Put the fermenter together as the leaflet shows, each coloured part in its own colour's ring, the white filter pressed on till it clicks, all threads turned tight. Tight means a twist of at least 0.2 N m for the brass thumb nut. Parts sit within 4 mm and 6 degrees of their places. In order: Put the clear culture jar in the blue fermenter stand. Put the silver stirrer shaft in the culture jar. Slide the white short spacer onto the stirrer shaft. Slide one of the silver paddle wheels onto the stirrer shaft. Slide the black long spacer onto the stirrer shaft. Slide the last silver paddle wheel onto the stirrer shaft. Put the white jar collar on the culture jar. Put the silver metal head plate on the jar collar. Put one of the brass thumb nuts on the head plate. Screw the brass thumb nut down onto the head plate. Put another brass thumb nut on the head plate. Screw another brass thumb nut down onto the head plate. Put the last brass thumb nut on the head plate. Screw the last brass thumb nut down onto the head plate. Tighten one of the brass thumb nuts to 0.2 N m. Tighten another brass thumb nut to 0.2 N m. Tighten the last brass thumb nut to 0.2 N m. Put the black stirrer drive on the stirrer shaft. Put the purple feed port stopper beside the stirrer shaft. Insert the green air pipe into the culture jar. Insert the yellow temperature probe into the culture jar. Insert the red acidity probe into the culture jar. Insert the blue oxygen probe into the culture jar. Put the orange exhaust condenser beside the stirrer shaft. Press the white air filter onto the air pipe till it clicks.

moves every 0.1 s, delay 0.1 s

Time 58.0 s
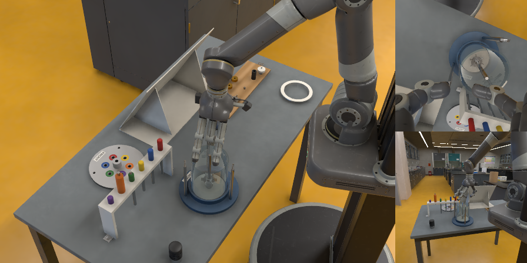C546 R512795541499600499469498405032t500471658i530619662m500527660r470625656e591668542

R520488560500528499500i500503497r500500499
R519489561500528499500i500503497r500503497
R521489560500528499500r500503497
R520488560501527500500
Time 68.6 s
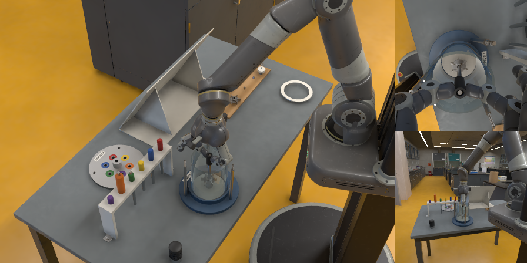C546 R507810525497600501427497568013t500479657i530595676m500515660r470595676e578672541

Rt500497500m500503500
Rt500497500m500504500
Rt500495500i500508496m500508500r500509496
Rt500497500i500516491r500517491
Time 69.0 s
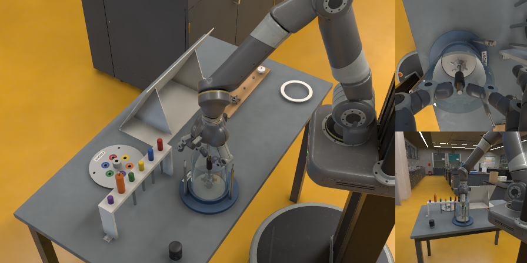C546 R507810525497600501427497568020t500475657i530595676m500519660r470595676e578672541

Ri500517490m500504500r500521487
Ri500516490r500518487
Ri500512492
Rt500500501i500510492r500508493
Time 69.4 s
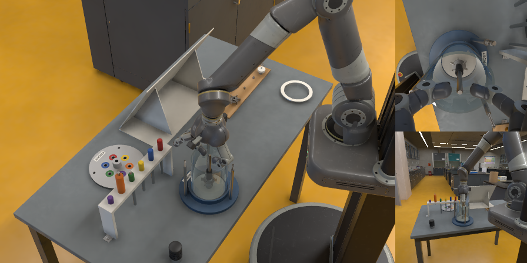C546 R507810525497600501427497568028t500473657i530615664m500524660r470618663e578672541

Ri500507494
Rr500503497
hold
hold
R501486501t500492500m500509500
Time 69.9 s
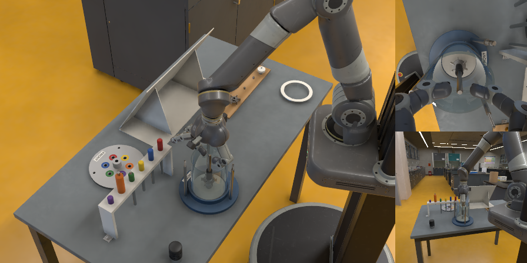C546 R507810525497600501427497568028t500473658i530624657m500524660r470624657e578672541

R501472504500498500500t500491500m500510500
R504466516500491500500
R507469530500483500500
R510483541500476499500
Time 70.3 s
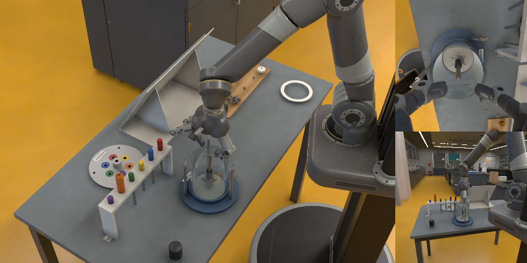C546 R508800528497600501423497563043t500466658i530624657m500533660r470624657e586669540

R512499548500472499500
R512511552500470499500
R513519554501468499500
R513523554501468499500
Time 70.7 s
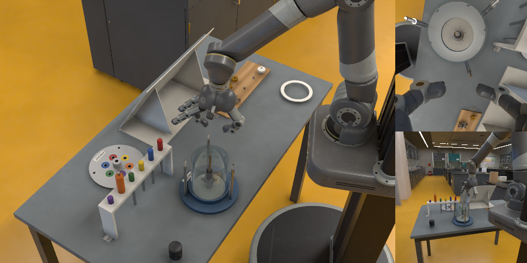C546 R512798548497600500404497527046t500464658i530624657m500534660r470624657e592668543

R513526553501469500500
R513527553501469500500
R513526553501469500500
R512526553501469500500
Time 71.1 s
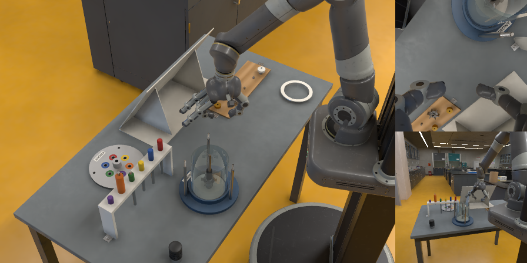C546 R518809572498600499402498478046t500464658i530624657m500534660r470624657e587670552

R512526553501469500500
R513526553501469500500
R513526553501469500500
R513527552501469500500e498520543
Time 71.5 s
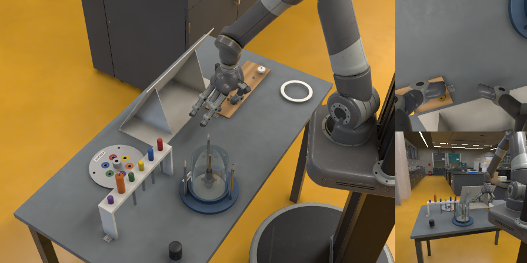C546 R524821595499600498424498435046t500464658i530624657m500534660r470624657e581676568

R512527552502469500500e501522543
R512525550502471500500
R511522545501473501500
R509519538501477501500
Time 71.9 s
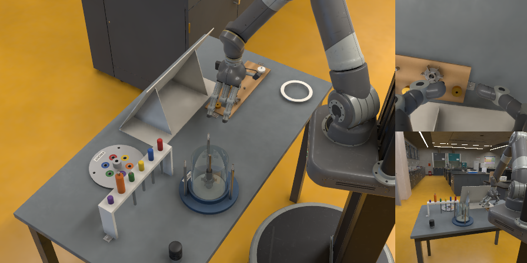C546 R529832618500600498462498407046t500464658i530624657m500534660r470624657e581686587

R507515530501482500500
R504509518501490500500
R502503506501497500500
hold
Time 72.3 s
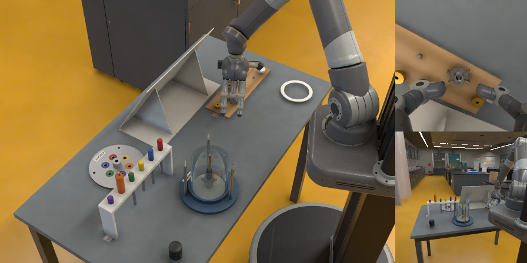C546 R532839632500600498489498401046t500464658i530624657m500534660r470624657e584693598

hold
R500507499
R501515499
R500519499
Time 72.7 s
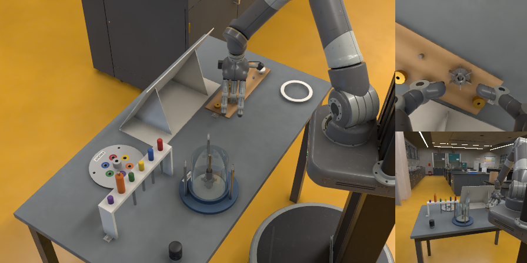C546 R532840632500600499489499401046t500464658i530624657m500534660r470624657e583693599

R499518499
R500512500
hold
hold
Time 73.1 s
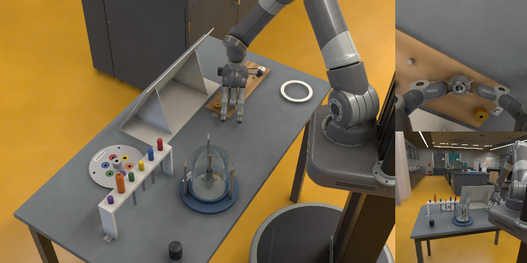C546 R532848632500600499489499401046t500464658i530624657m500534660r470624657e580698602

hold
Rt500503500m500496500
Rt500504500m500495500
Rm500495500
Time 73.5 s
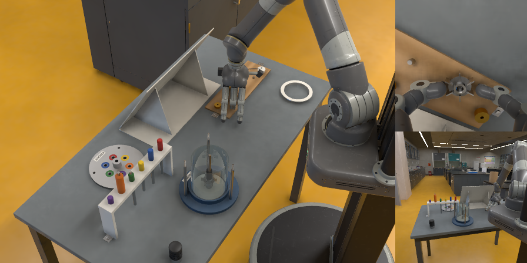C546 R533848632500600499489499401043t500465658i530624657m500532660r470624657e580698602

Rt500506500m500495500
Rt500506500m500495500
Rm500495500
Rt500503500m500495500
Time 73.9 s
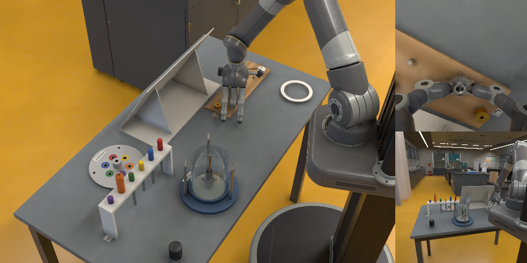C546 R533848632500600499489499401031t500471658i530624657m500526660r470624657e580698602

Rt500498500m500495500
Rt500498500m500499500
Rt500501499i500499501m500497498r500498502
R500499500i500494505m500496498r500496504
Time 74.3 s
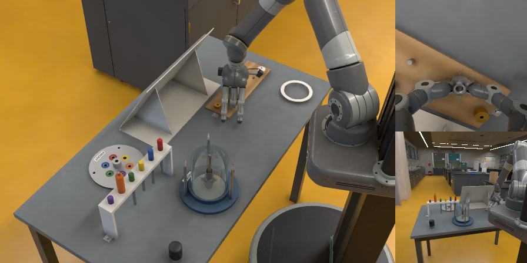C546 R533848632500600499489499401028t500471658i530624657m500523660r470624657e580697601

R500490500t500504499i500493506m500495498r500495505
R500479500i500492506r500492506
R500466500t500504499i500492506m500496499r500493506
R500457499i500493505m500495499r500495504
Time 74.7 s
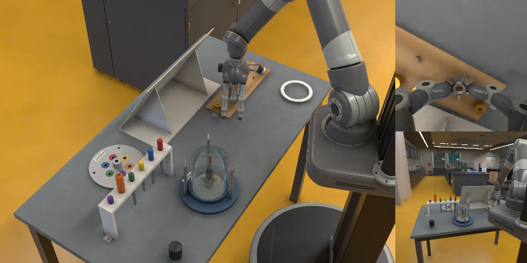C546 R533841632500600499489499401025t500472658i530616664m500521660r470617663e582695600

R500447498m500495498r500495503
R498440494i500497502m500494498r500499500
R495442481t500504499r500499501
R492449467t500504498r500497502
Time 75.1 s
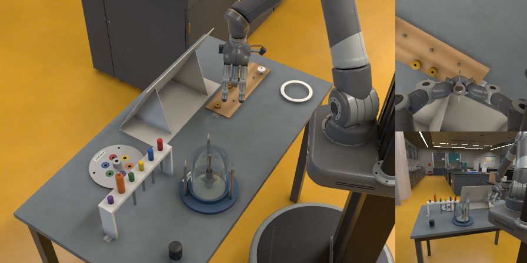C546 R532817630499600500489500401025t500472658i530610668m500521660r470613666e590683588

R489459454499499499500
R487469445r500499500
R486479440499499500500r500499500
R485485438
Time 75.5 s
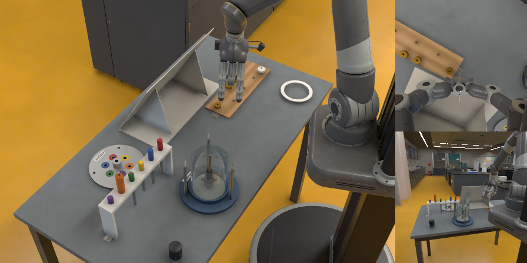C546 R527801609500600500490500401025t500473658i530610668m500521660r470610668e594673569

R485489437499499500500
R485491437499498499500
R485492437
R485493437499499500500
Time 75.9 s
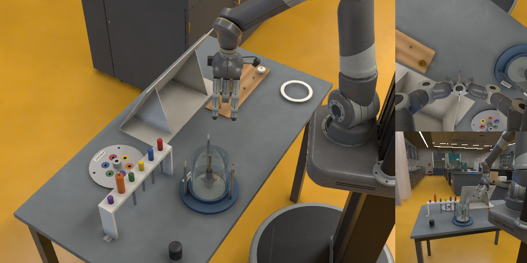C546 R521796581500600500492500400025t500473658i530610668m500521660r470609669e596669555

R485493437
R485492437499499500500
R485492438
R485493439499498500500
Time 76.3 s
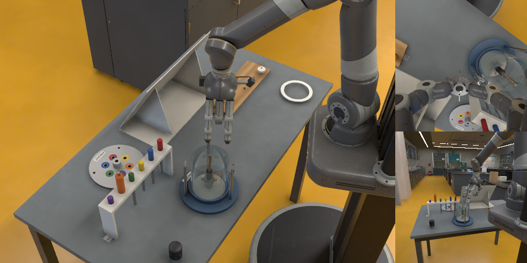C546 R514793553500600500493500400024t500473658i530610668m500521660r470609669e596668547

R486494441
R488496446
R490504460e483504507
R494513475
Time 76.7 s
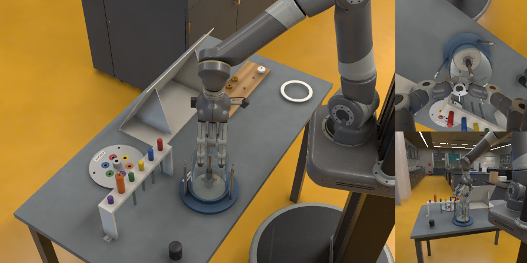C546 R509791528500600500494500400024t500473658i530610668m500521660r470609669e591668545

R497511489
R499504497499499501500
hold
R500499501
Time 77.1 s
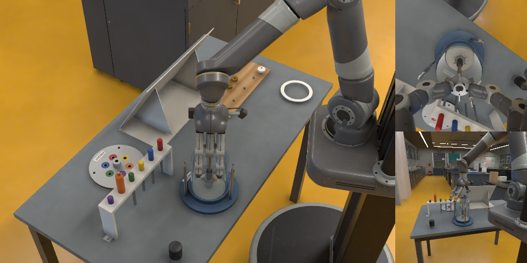C546 R508794523500600499495499400024t500473658i530610668m500521660r470609669e586670548

hold
hold
R500507500
R500515501
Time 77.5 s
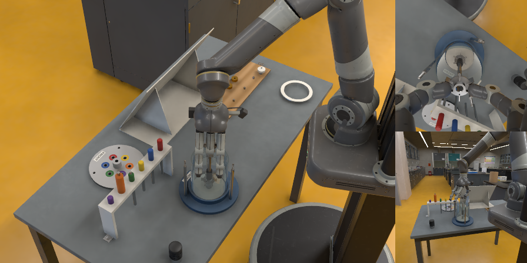C546 R508794524500600499495499400024t500473658i530610668m500521660r470609669e586670548

R500517501
R500514500
R501512499
R500513500
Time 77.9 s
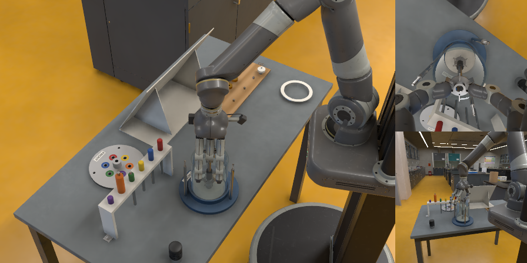C546 R508801524500600499495499400024t500473658i530610668m500521660r470609669e582672550

R500514501
R500514500
R501512500
R500509500
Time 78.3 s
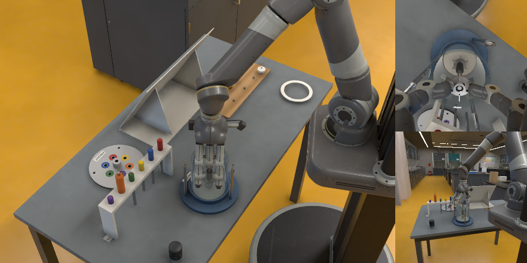C546 R507808524500600499495499400024t500473658i530610668m500521660r470609669e577673552

R500505500t500503499i500499501m500494497
Ri500496502r500498502
Ri500496503m500495497r500497502
hold
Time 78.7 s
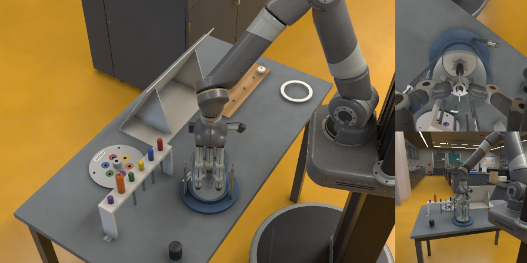C546 R507810524500600499495499400024t500473658i530608670m500521660r470608669e575674553

Rt500502499i500499501m500496498
Rt500501500i500500499m500499500r500501499
Rt500499500i500501499m500501500r500502499
Rt500498500m500502500r500502499
Rt500496500m500504500
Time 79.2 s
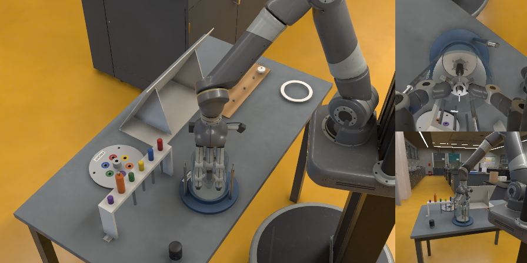C546 R507810524500600499495499400025t500472658i530607670m500521660r470607670e575674553

Rt500495500m500505500
Rt500490501i500508494m500510500r500508495
Rt500495500i500512491r500512491
Ri500513491r500512491
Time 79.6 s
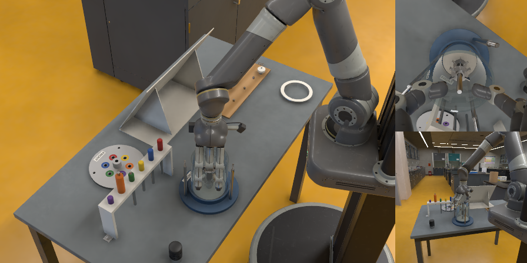C546 R507810524500600499495499400040t500465659i530611667m500529660r470612667e575674553

Rr500509493
Rt500501500i500505496r500506495
Rt500501500
Ri500502498
Ri500504497r500501499
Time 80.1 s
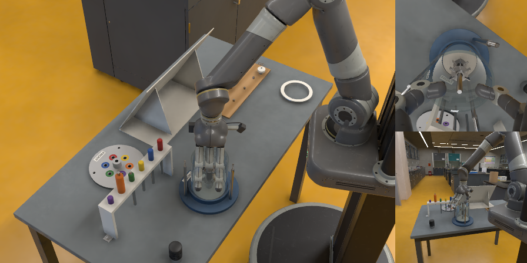C546 R507810524500600499495499400044t500465658i530622660m500533660r470624658e575674553

hold
R501498500t500497501i500502498m500503502
R501486500t500494508m500512514
R500470500t500481517m500514515
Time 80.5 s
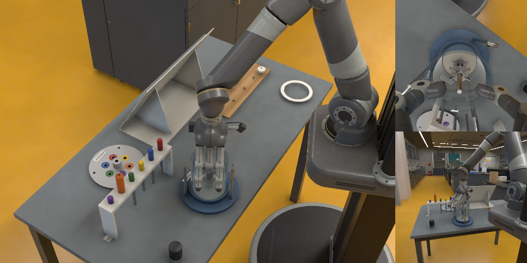C546 R508809524500600499495499400047t500464659i530625657m500534662r470624657e576674552

R500456501t500477515m500519511
R501448503500501499500t500473509m500525506
R503445513500503499500t500474503m500529503
R506450526500506499500t500476500m500525501
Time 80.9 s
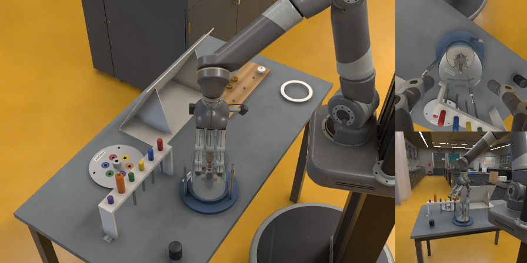C546 R508788525499600499494499400103t500436677i530625657m500562678r470624657e589669546

R512470543500511499500t500486499
R516493557500514499500t500491499
R519510561500515499500
R521518560500515499500
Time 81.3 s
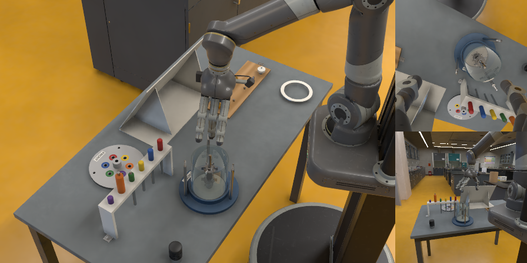C546 R513779545499600499477498403139t500418676i530625657m500581678r470624657e602666538

R523523557501515499500
R524526554501515499500t500499500
R525526552501514500500
R527526551501514500500
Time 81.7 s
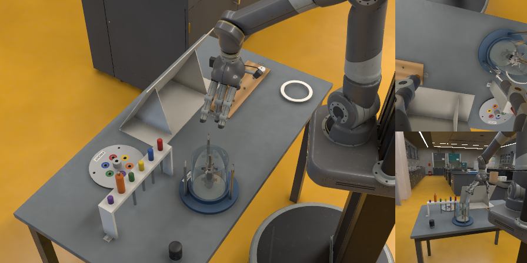C546 R523789570500600498456498410142t500416676i530625657m500582678r470624657e602666542

R529526550501514500500
R530527549501514500500
R532527547501514500500
R534527546501514500500e499505527
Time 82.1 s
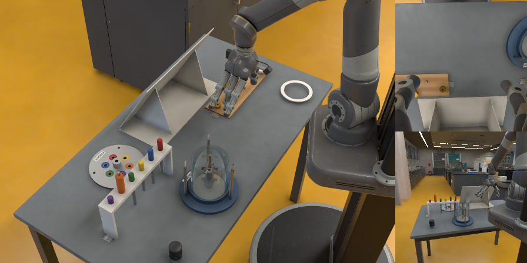C546 R536801592499600498438498422142t500416676i530625657m500582678r470624657e600667550

R536526545501514500500
R537526544501514500500
R538526542501514499500
R540527541501514499500
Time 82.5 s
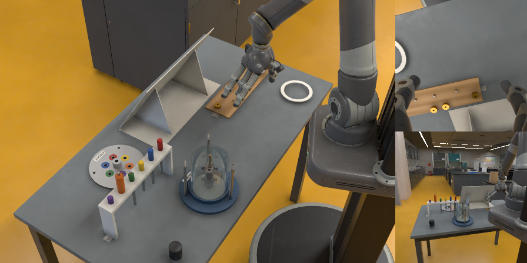C546 R552813611499600498422498437142t500416676i530625657m500582678r470624657e599670563

R542527540501514500500
R543526539501515500500
R545526538501515500500
R546526537501514499500
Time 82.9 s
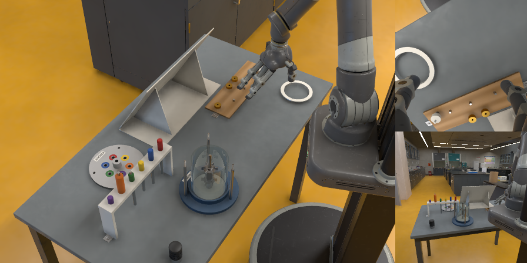C546 R570824629499600498410498456142t500416676i530625657m500582678r470624657e601675577

R546525534501513499500
R543523530501512500500
R536518523501510500500
R527514517501507499500
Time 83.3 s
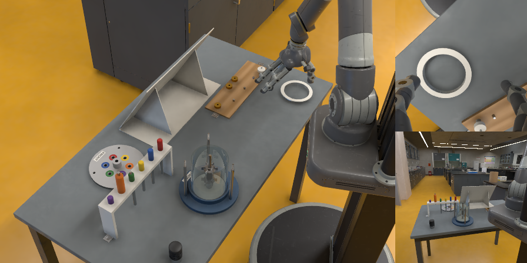C546 R590835643498600498403498474142t500416676i530625657m500582678r470624657e606682591

R515507510501504499500
R504502503
hold
R500500499501500500500
